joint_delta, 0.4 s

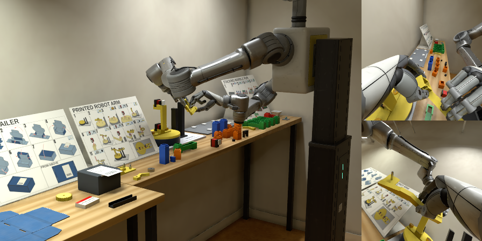R joints 42 18 -88 104 -56 -61 102, 492 186 215, 65 52 -56, 48 29 83, 7, tips 16 38 134, 24 61 136, 6 61 135, -11 44 65. L joints 48 53 -43 101 109 -68 -5, 568 144 224, -50 -29 -82, -50 87 0, 31, tips 14 -25 134, 25 -72 136, 7 -72 136, -11 -47 60. Torso joints 816. Base. Camera -759 2057 604, 57 -80 -20, -82 -58 0

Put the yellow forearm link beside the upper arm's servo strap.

R500500500500501499500493t503530486i498483493m500484492r500501496 L501501500500500499501503t500501499i500498500m500499500r500501500 B500500500
